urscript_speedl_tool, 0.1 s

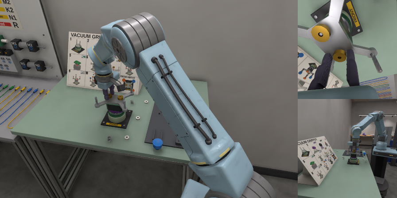R -170 514 659, -1 100 -1, -43 -1 -90, 31. Base. Camera 651, 1 62 78, 100 -2 0

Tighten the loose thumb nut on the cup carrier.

speedl(in_tool([0.027, -0.002, 0.001, 0.07, 0.01, -2.15]), a=5)
rq_move(145)
set_base([0.000, 0.000, 0.00])
